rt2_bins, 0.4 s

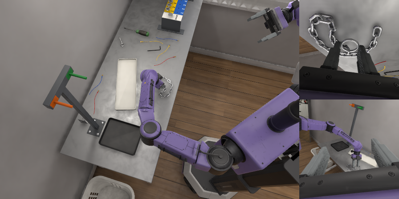R 395 -215 478, 15 99 -7, 91 -11 40, 94. L 611 135 38, 7 -41 -91, 99 15 1, 39. Base. Camera 109 509 1166, 36 -21 -91, -56 -83 -3

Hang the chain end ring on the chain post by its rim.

0 128 128 128 128 128 128 0 127 127 205 165 95 113 254 128 128 128
